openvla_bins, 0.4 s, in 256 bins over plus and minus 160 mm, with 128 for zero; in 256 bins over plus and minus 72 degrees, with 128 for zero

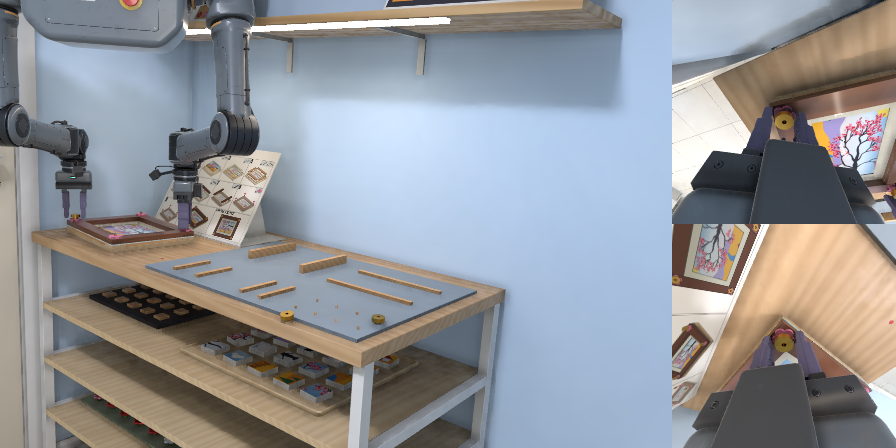R -428 -3 1748, -5 98 18, 7 19 -98, 33. L -758 -31 1794, -5 98 18, 94 -1 33, 33. Base. Camera 402, 6 -98 -18

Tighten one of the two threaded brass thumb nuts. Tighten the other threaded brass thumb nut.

129 128 128 131 78 119 90 128 128 128 132 49 114 90 128 128 128
